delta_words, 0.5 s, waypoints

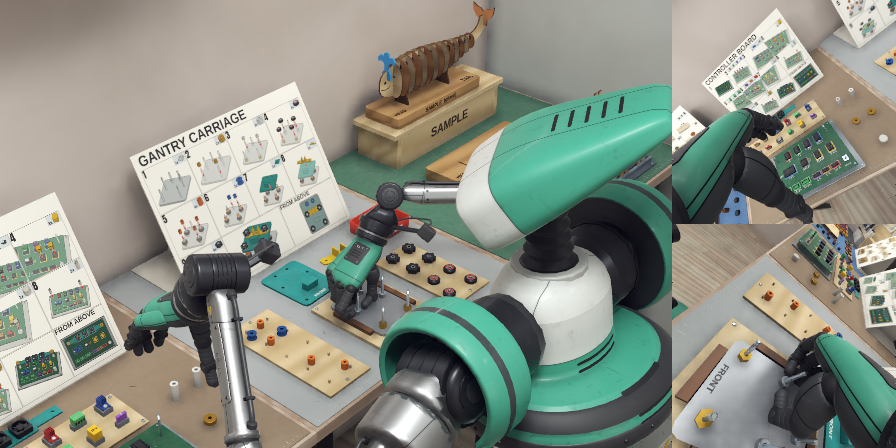R 25 1213 1618, 0 100 0, -67 0 -74, 10, tips 18 29 106, 18 64 106, 6 43 73, -10 40 64, -21 38 58. L -215 949 1169, 0 100 0, 73 0 -68, 96, tips 15 12 123, 21 -106 124, 4 -106 125, -13 -107 122, -28 -104 102. Base. Camera 2065, -1 53 85, 100 1 0

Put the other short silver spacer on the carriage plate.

R left 1 up 28 cw 1 open 8t500496500i498509503m500500500r500500502l500501502 L left 1 B500500500
